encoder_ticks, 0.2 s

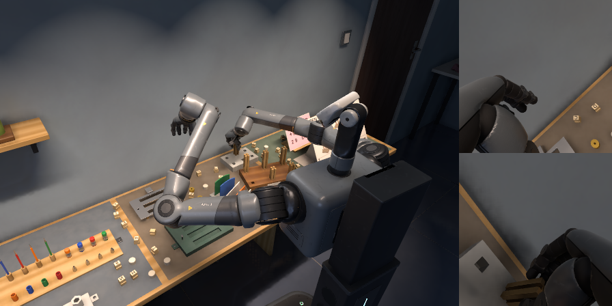R joints 76 24 -63 45 -137 61 -155, 758 -66 82, 7 -33 -94, 98 19 0, 24, tips 17 25 123, 25 65 125, 6 65 125, -13 40 67. L joints 44 64 -11 120 62 -101 44, 565 269 334, 0 0 -100, -100 0 0, 96, tips 17 13 122, 29 -106 123, 6 -107 125, -18 -107 121. Torso joints 576. Base. Camera -445 654 1012, 71 -41 -57, -48 -88 2
2914,2325,1334,2564,491,2744,287,24,17,25,123,25,65,125,6,65,125,-13,40,67,2549,2772,1922,3413,2751,901,2544,96,17,13,122,29,-106,123,6,-107,125,-18,-107,121,576,0,0,2048

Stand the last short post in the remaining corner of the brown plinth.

2913,2325,1334,2564,490,2744,288,17,17,28,123,25,60,125,6,60,125,-13,40,66,2549,2772,1922,3413,2751,901,2544,96,17,13,122,29,-106,123,6,-107,125,-18,-107,121,576,0,0,2048
